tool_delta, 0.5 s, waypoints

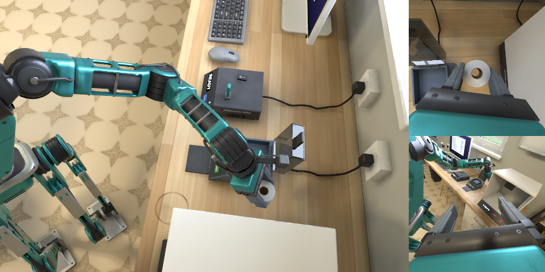R -443 584 26, 79 29 54, 62 -41 -67, 94. L 161 801 274, 48 86 -18, -35 0 -94, 54. Camera 954, 2 88 47, 100 -2 0

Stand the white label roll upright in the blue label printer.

R500500500 L459430479516499473493
